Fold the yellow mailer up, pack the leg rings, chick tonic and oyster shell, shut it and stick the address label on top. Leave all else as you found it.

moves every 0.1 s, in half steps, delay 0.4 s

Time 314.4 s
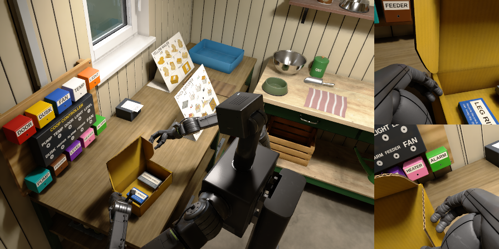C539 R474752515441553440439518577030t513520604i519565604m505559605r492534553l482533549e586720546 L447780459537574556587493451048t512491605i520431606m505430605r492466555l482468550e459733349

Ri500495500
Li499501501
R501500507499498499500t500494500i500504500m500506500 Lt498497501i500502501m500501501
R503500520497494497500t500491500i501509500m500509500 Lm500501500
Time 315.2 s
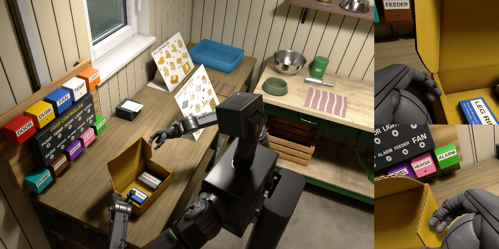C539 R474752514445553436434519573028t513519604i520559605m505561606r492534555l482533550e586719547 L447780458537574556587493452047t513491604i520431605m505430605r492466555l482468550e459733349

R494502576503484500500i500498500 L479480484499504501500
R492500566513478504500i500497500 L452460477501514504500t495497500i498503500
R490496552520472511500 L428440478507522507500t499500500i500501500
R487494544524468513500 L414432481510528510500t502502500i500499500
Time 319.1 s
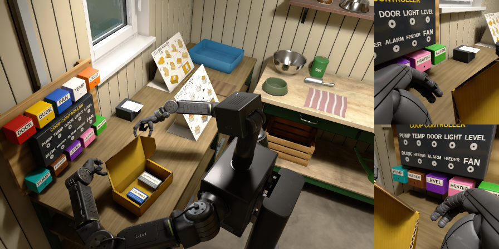C539 R460751529477574437403487521045t513511604i520569605m505568606r492534555l482533550e566721545 L423750475550574545555513418045t512490605i519432606m505432605r492466555l482468550e448724370

R526504461 L547504490t504498500e503492477
R537508464t503502501 L548506478t505497500
R543512464t505502501 L550510473t506496500
R543516466 L548516475t507496500
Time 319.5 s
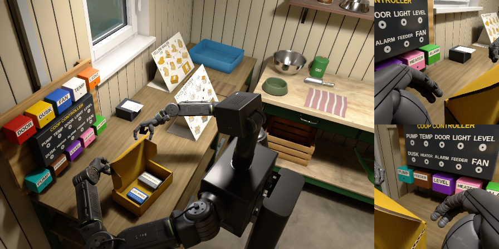C539 R460750522477574437403487520047t510509604i520569605m505568606r492534555l482533550e568719546 L430750477550574545555512417047t510492604i519432606m505432605r492466555l482468550e448723369

R541520468t506503500 L545520475t507495500
R540526469t507503500 L543526475t508495501
R538530471 L541528476
R537534472t507503500 L538532476t508496501
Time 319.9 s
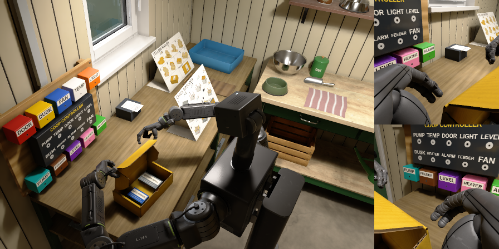C539 R466751517477574437403487520047t509509605i520569605m505568606r492534555l482533550e573719547 L437751474550574545555513417047t509492604i519432606m505432605r492466555l482468550e449722364

R534538475 L537536478t507496500
R533542479 L533542479
R531544483t503501500 L527544479
R528546489t501500500i499499500e514508497 L520546478t501499500i501501500
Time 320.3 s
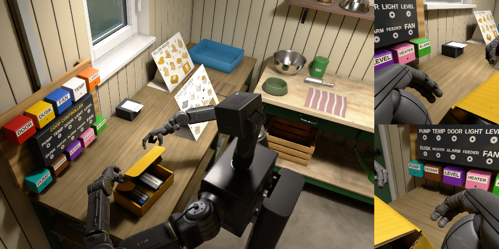C539 R472756512477574437403487520046t511511604i520569605m505568606r492534555l482533550e578719547 L443755469550574545555513417045t512490605i519432606m505432605r492466555l482468550e451722358

R527546496 L513546476500500500500t499499500
R523544500t499501500i499498500 L509544477t498499500
R520538503t499502500m500497499 L504538482
R514526503t498503500m500498499 L502526487t498498500m499503500
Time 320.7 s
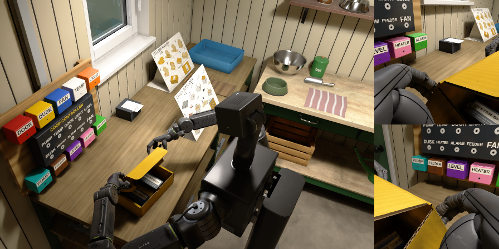C539 R478762509477574437403487520046t516511604i520569605m505570605r492534555l482533550e582720546 L448762466550574545555513417045t517488605i520431606m506431605r492466555l482468550e453724354

Rt499508500i500497500m499496499r500500499l500500499 L501512493m499504500
Rt499508500m499495500r500500498l500500498 Lm499505499
Rt499498500i501501500m499496500r500500501l501500500 Lt500499500
Rt499495500m499495500 Lm498506499
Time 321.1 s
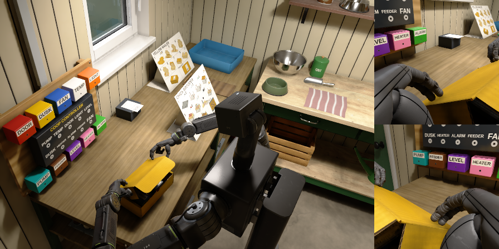C539 R481769509476574437403486520047t514510604i519568605m506572605r492534555l482533550e585722546 L450769463550574545555513417046t514489605i520432606m506429606r492466555l482468550e455726352

Rt499494500m499495500l500500501 Lm498506499
Rt500497500i500501500 Lt499500500
R504494504t500494500i500506500m499500500 Lm499506500
R508484511t500489500i500511500m498507500 Lm499506500
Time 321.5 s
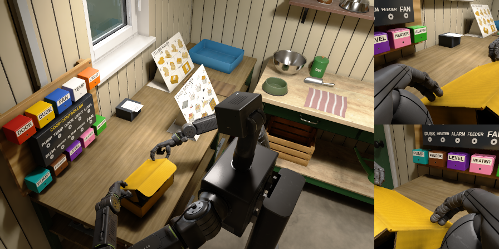C539 R482770509476574436403487520042t513515605i520566605m506571605r492534555l482533549e586723546 L450770462550574545555513417045t513488605i520432606m506430605r492466555l482468550e456727351

R515464513504498501500m498508500 Lt500501500m499506499
R523440506514492506500m500507500 Lm500506499
R528422492525486512500
R531412478534480514500
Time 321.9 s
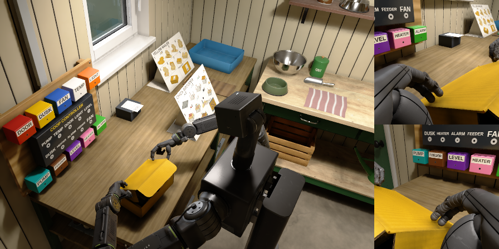C539 R482770510477574436403487520050t513508605i520571605m505571605r492534556l482533550e586723546 L449770462550574545555513417044t512488605i520432606m505431605r492466555l482468550e455727351

R530414459538478516500
R529418441539476514500
R522434420539476514500 Lm500503500
R506452401537476514500 Lm500502500
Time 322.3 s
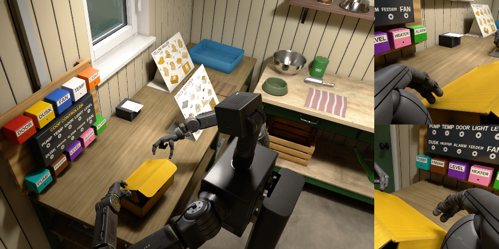C539 R486760511477578442403481514066t512500605i520579605m505579605r492534556l482533550e590718546 L449770462550574545555513417044t512489605i520432606m505433605r492466555l482468550e455727351

R490472384535478516500
R474490374534478514500e394528503
R461504370530482513500e369540495 Lm500501500
R449516371525484512500
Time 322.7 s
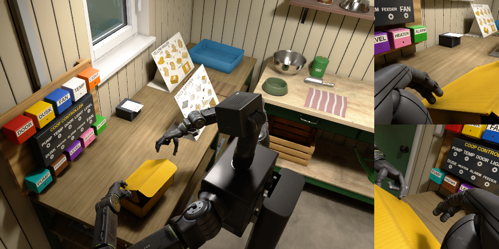C539 R490748501476588459404472495066t512500605i520579605m505579605r492534556l482533550e593713547 L450770462550574545555513417044t512489605i520432606m505434605r492466555l482468550e455727351

R446520385518488510500 Lm499500500
R451520408513492507500
R468516439508496506500 Lm499500500
R485510467 Lm499500500
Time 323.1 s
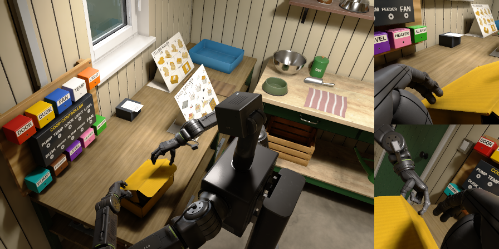C539 R485747481474593473408468478066t512500605i520579605m505579605r492534556l482533550e578717547 L449770462550574545555513417044t512489605i520432606m505434605r492466555l482468550e455727351

hold
Lm500499500
hold
hold
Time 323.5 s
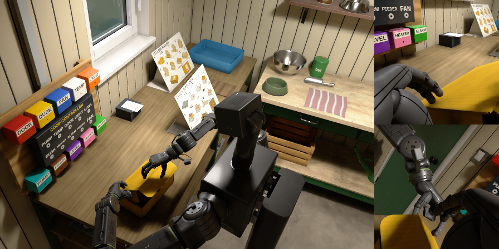C539 R477750467471593479410466471066t512500605i520579605m505579605r492534556l482533550e558725542 L449770462550574545555513417044t512489605i520432606m505433605r492466555l482468550e455727351

hold
hold
Lm501501500
R501500501
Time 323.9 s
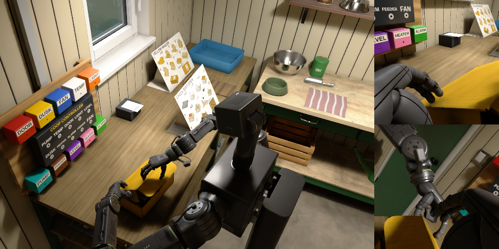C539 R477750466470593480411465471066t512500605i520579605m505579605r492534556l482533550e556726541 L449770462550574545555513417045t512489605i520432606m505431605r492466555l482468550e455727351

hold
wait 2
R501508501500498500500 Lt500503500i499497500m499499501
R501518504 Lt500508500i499492500m499493501
R501528504500498503500 Lm499492500
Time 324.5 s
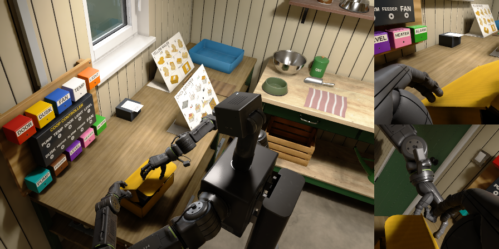C539 R476751466471593479411465471066t512500605i520579605m505579605r492534556l482533550e556726541 L449770462550574545555513417045t512489605i520432606m506431605r492466555l482468550e455727351

R503532503499498507500 L501500499m500493500
R504530501497498508500 L496496490m500497500
R506524500 L492494480500498500500m500501500
R504514499499500504500 L490496473496490499500
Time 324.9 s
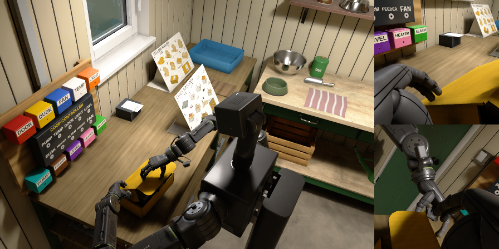C539 R476752466471593479411466470066t512500605i520579605m505579605r492534556l482533550e556726541 L449770462550574545555513417054t512494605i520427606m505427606r492466555l482468550e455727351

L493500473490482499500
L497504477486472497500
R503500500499500501500 L504508484483464497500
L506510489480458497500
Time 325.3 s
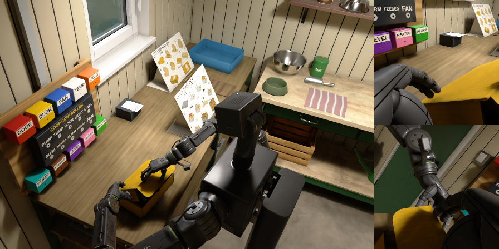C539 R476757467468592478413462470066t513501605i520579605m505579605r492534556l482533550e559730541 L448770460550574545556512418061t512497605i520424606m505423606r492466555l482468550e456727350

R503500500 L509510492480456497500
L506510492480456497500
L506512494482458498500
L510522504487466498500
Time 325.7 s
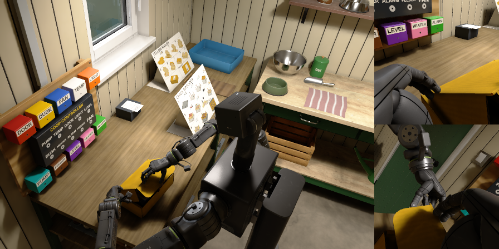C539 R476757466467592478413461470066t513500605i520579605m505579605r492534556l482533550e560731541 L448771456544577546568505427060t512497605i519424606m505424606r492466555l482468550e457724347

L514534514492478500500e497530528
L514540517
Rt500499500 L510538513497496500500
L507530504
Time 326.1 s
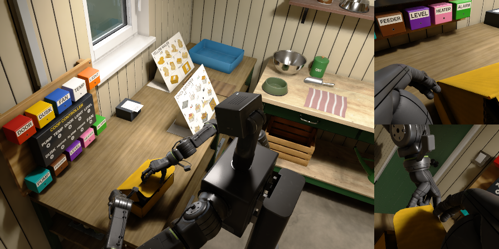C539 R476757466467592477413461470066t513500605i520579605m505579605r492534556l482533550e560731541 L448773455534582547584496446061t512497605i519424606m505424606r492466555l482468550e458727346

L504522501
hold
Lt498499500
hold
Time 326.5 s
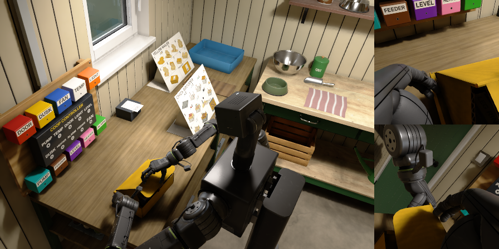C539 R476757467467592477413461470066t513500605i520579605m505579605r492534556l482533550e560731541 L450779458531583547588495452061t513498605i520425606m505424606r492466555l482468550e458732350

hold
R497500506499500507500 Lt496499500i497500500
R496500507496500513500
R493504513491500523500 Lt495499500i496500500
R493510516490500530500t498502500
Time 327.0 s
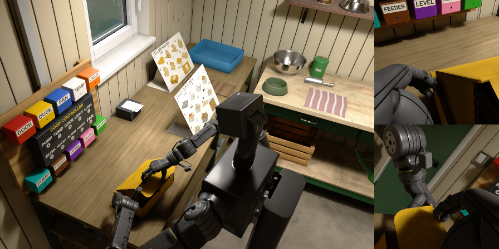C539 R477757466467592478413461470067t513499605i520579605m505579605r492534556l482533550e560731541 L449780457531582547588495452061t515497605i522424605m505424606r492466555l482468550e458732350

R490524518490500530500 Lt495499500
R489536517493500521500 Lt495498500i496500500
R483544517497500508500 Lt494498500
R477544514501500499500t497502500 Li496501500
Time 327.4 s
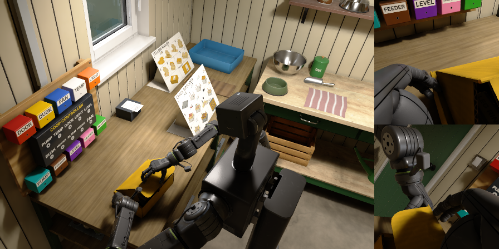C539 R476757467461589476415455471068t514498604i520579605m505579605r492534556l482533550e563733540 L449780457531582547588495452061t515498604i522424605m505424606r492466555l482468550e458732350

R476538513503500492500e477494500
R477530511504500490500t495503500e473486504
R484520510t494504500
R491510506t494504500 Lt494499500
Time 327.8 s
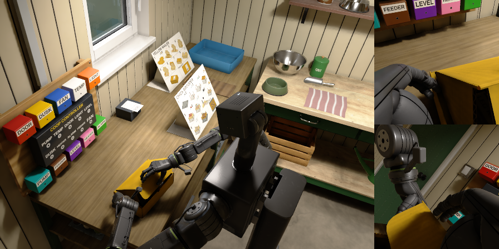C539 R474762469450582472422444473067t514499604i520579605m505579605r492534556l482533550e569740538 L450779457531582547588495452061t514497604i521424605m505424606r492466555l482468550e458732350

Rt494504500
Ri499499500
hold
Li496502500
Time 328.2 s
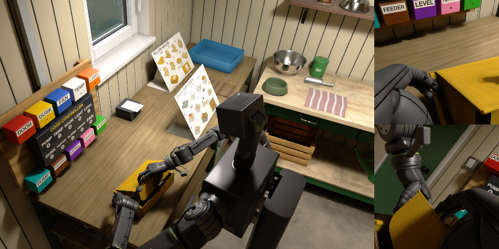C539 R471767471454585473419448473068t515499604i520579605m505579605r492534556l482533550e566739538 L450779457531582547588495452061t513497604i520424605m505424606r492466555l482468550e458732351

R499508501t494503500i500498501
R501518501500500503500
R504526499499500504500 Lt494498500
R506530500499500504500t495503500i500498500
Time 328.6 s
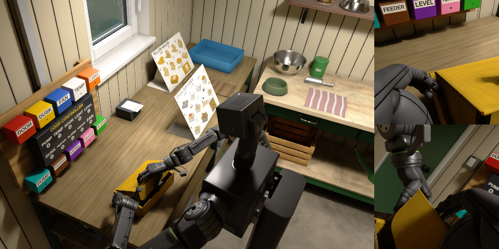C539 R470767471455585473419448473067t513500604i520579605m505579605r492534556l482533550e565739539 L450779457531582547588495452061t513497605i520424605m505424606r492466555l482468550e458732351

R504524499501500496500 Lt493498500
R504512499507498482500
R504502499512498466500i500497500
R504498499514500458500 L503520500t493498499
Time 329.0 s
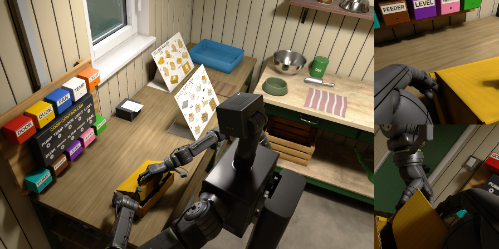C539 R471769471454584473420447473066t512500604i520579606m505579605r492534556l482533550e567740538 L450779457531582547587495452061t513497605i520424605m505424606r492466555l482468550e458732351

R503500497517500455500
R504504496517500455500i500495501 Li497502500
R504510496517498452500t496503500
R504518496517498452500m500499500e427444491
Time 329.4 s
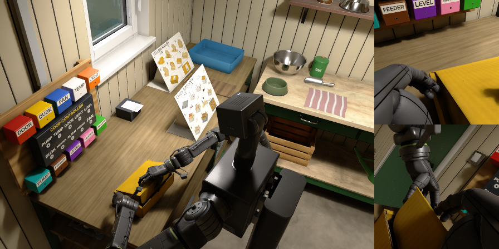C539 R472772470460588475416454471067t512500604i520581605m505579605r492534556l482533550e564738538 L450779457531582547587494452061t513497605i519424605m505424606r492466555l482468550e458732351

R504524493516498456500t499501500i499495501
R504532493514500461500t500501500m500498500
R503532494510500470500t501500500i499497500 Lt493497500
R503528497t502499500i500500499m500497500 Lt493496500
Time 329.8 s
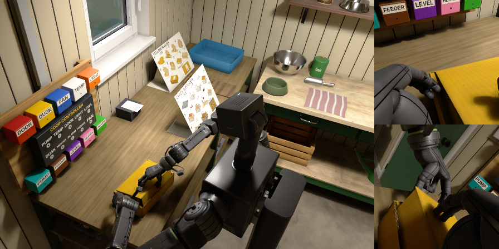C539 R473772470483597483407479469066t510501604i520580605m505580605r492534556l482533550e554729540 L450779458531582548588495452061t513498604i520424605m505424606r492466555l482468550e458732351

R501518499t503498500i500503499
Rm500497500
R503494500500500500500m501497500 L503514500i497502501
R503470500499500504500m501496501 L501506499
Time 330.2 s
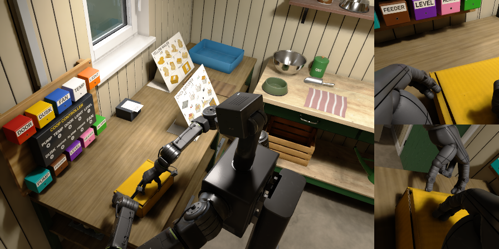C539 R475777469507599491405503468063t509502604i519575606m505580605r492534556l482533550e543723537 L450779458531582548588495452061t513498604i520424605m505424606r492466555l482468550e458732351

R501458501 L500492494
R501466501499500504500m500501500 L499472493t494496500
L497462491t500499501i498502500
R504494499 Lt505502501i502499500
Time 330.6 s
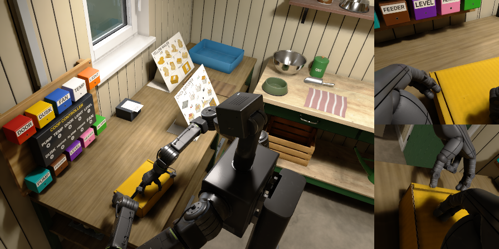C539 R475779469509599492406506468066t512501604i519578605m505579605r492534556l482533550e542724536 L450779457531582547588495452061t513498604i520424605m505424606r492466555l482468550e458732351

Lt506503500
hold
L503498500
hold
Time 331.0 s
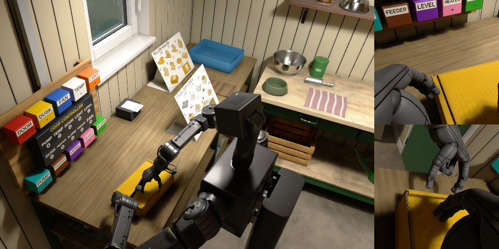C539 R475774469507599491405504468065t512500604i519578605m506578605r492534556l482533550e543722537 L449776457531583547588494453056t506494604i517426606m505424606r492466555l482468550e458730349

Rt500503500i500496500m500497500 L501496499t500497500i501500499m500503499
R503490500t500508500i500494500m500491500 L493480487500500503500t500491500i501505499m500508499
R503480500t500510500i500494500m500495500 L480462469499498507500t500487500i500510500m500512500
R507466507500498503500t500505500i500494500m500495500 L461458443496492518500t500488500i500512500m500512500
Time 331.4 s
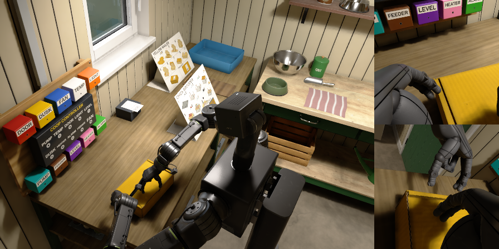C539 R475773469507599491405504468065t512500604i519578605m506578605r492534556l482533550e543721537 L449774456531583547588494453060t512497604i519425606m505424606r492466555l482468550e458729349

R513460516500494503500t500504500i500495500m500496500 L444468420496486530500t500490500i500512500m500510500
R524464533500490506500t501503500i500497500m499497500r500500499 L433476406494482540500t501496500i500502500m500501500
R531474548501486507500t500501500i500498500 L429480402493480544500t500501500i500502500m500501500
R538482561503484509500t500503500i500498500m500498500 L427482400491480545500t500501500
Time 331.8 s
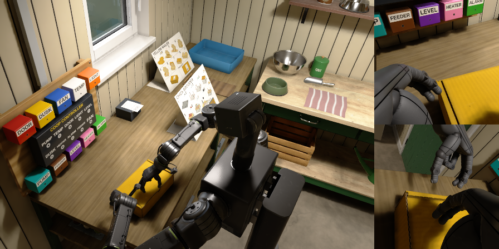C539 R475772469507599491405504468053t512507605i519573605m506572605r492534556l482533550e543721538 L447772454529583547588496453047t512490604i520430605m505432605r492466555l482468550e458727347

R539486565501482510500t501510499i500494500m500495499r500500498l501500499e576474532 L426484402491480545500t500494499i500505499m500504499
R541486567501480510500t500503500i500498500m500499500r500500501l501500500 L426484402491480545500t500498500i500502500m500502500
R541486567501480510500t500498500i501501500r500500501 L426484402491480545500t500496500i500502500
R541486567503480509500l500500501 L427484400491478545500t501491498i499505499m500504499r500500498l500499499
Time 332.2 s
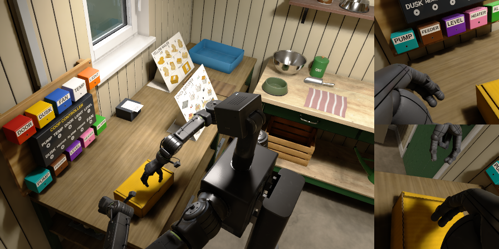C539 R478766474504600492407501463045t513511605i519568605m505569605r492534555l482533550e549717541 L436767440508588546591512461031t513482604i520438605m505439605r492466555l482468550e463720336

R541486567503482509500i500502500 L427486400493478544500t500501500i500501500m500500501r500500501l500500501
R538486564503482509500t500498500 L426486402493478544500i500499500l500500501
R535488558503484509500 L429486405493480544500m500498501l500500501
R527490544501488507500 L440488419493484538500
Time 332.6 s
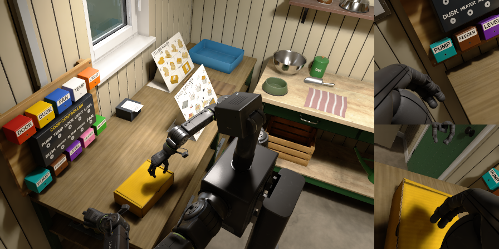C539 R484764485499600493412496453039t513515604i520565605m505567605r492534555l482533550e562713546 L422764423480589541589534470026t513479604i520441605m505441605r492466555l482468550e469712327

R520494531501492504500 L452490437493488530500
L471494462496492518500
hold
hold
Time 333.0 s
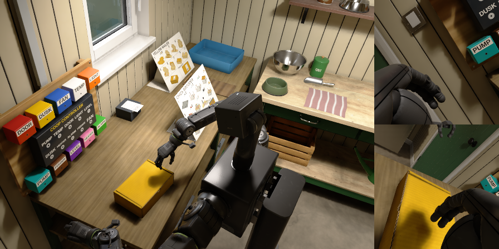C539 R490762496495600494418492444044t513511604i520567605m505568605r492534556l482533550e575710548 L408762406453582533581555479025t513479604i520442605m505442606r492466556l482467550e473707323

hold
hold
hold
L503498500
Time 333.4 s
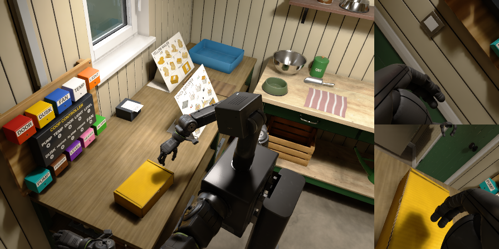C539 R492761500493600495420491441044t513511604i520567605m505568605r492534556l482533550e580710548 L401760398441576528574565482026t512480604i520441605m505441605r492466556l482467550e474706322

B501498498
B504492490
B507482480
B511472468
B515462458
B518454449
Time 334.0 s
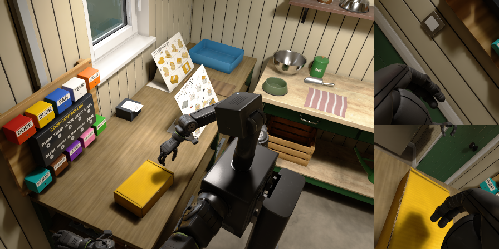C539 R492761500493600495420491441044t513511604i520567605m505568605r492534556l482533550e580710549 L401761398441576528574565482026t512480604i520441605m505441605r492466556l482467550e474706323

B520447442
B522442435
B523437430
B523435428
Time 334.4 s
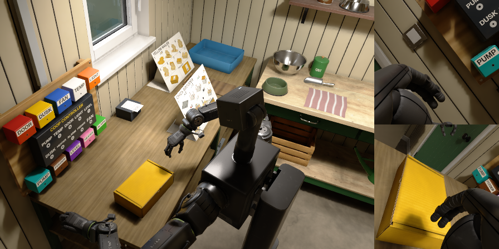C539 R501761516493600496415492448044t513511604i520567605m505568605r492534556l482533550e593710558 L402761422443576533572565476026t512480604i520441605m505441605r492466556l482467550e469706342

B523433427
B524434427
B523436428
R503498497 B522440433
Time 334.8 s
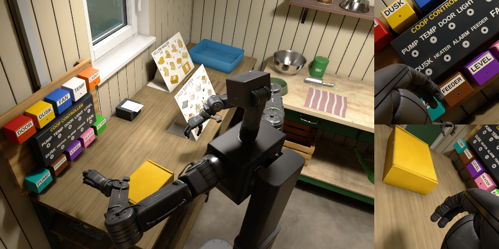C539 R527761551492600497407492464044t513511604i520567605m505568605r492534556l482533550e624710575 L412761477450576542567565463026t512480604i520441605m505441605r492466556l482467550e463706385

B520445439
B518451446
B516459454
B513468464
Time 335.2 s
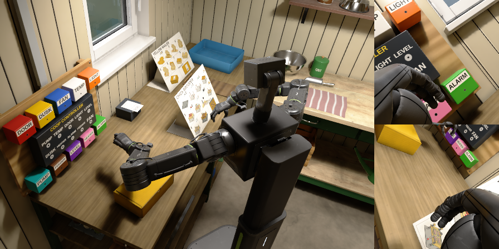C539 R564761584491600498402491485044t513511604i520567605m505568605r492534556l482533550e664710587 L436760536460576552557565450026t512480604i520441605m505441605r492466556l482467550e466705435

B509478475
B505487486
hold
hold
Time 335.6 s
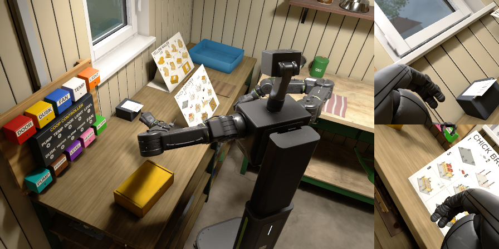C539 R597761604491600500400491501044t513511604i520567605m505568605r492534556l482533550e696710590 L463760576468576557548565441026t512480604i520441605m505441605r492466556l482467550e476705472

hold
hold
hold
hold
